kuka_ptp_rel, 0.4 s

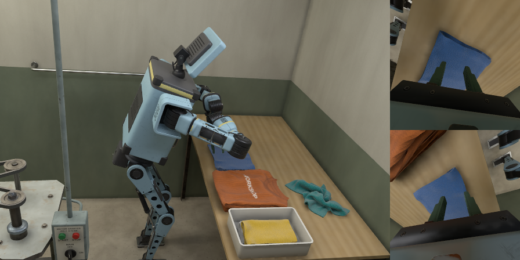R joints 96 29 -96 134 58 -93 31, 336 -86 906, 25 0 -97, -93 28 -24, 43. L joints 80 30 -78 127 53 -101 17, 379 90 904, 25 -1 -97, 92 32 23, 43. Torso joints 461. Base. Camera -202 -1791 1981, 19 86 -47, 98 -16 11

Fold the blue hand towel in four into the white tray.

R: PTP_REL {A1 -1.30, A2 -1.14, A3 4.81, A4 -6.12, A5 7.18, A6 1.13, A7 8.06}
R: GRIP(42.9)
L: PTP_REL {A1 1.05, A2 -3.94, A3 6.62, A4 -17.16, A5 6.67, A6 2.73, A7 0.40}
L: GRIP(42.9)
